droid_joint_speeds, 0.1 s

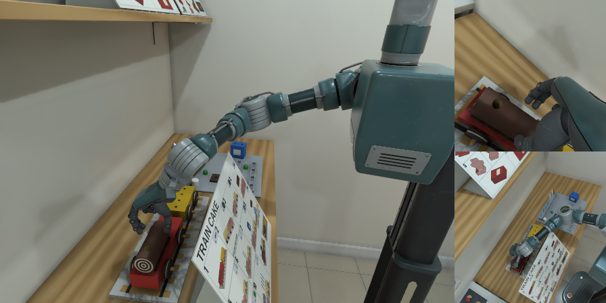R joints 70 -3 -90 78 37 -76 71, 541 215 135, -4 -5 -100, 97 25 -5, 52, tips 15 13 124, 24 80 126, 6 79 125, -10 41 66, -21 39 60. Torso joints 794. Base. Camera 191 674 615, 29 -86 -43, -94 -33 3

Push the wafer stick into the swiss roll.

[0.12, 0.57, 0.00, 0.43, 0.17, 0.10, 0.06, 0.68, 0.001, 0.017, 0.000, 0.000, -0.026, 0.000, 0.000, -0.028, 0.000, 0.000, 0.000, 0.000, 0.000, 0.000, 0.000, 0.001, 0.000, 0.000, 0.00]
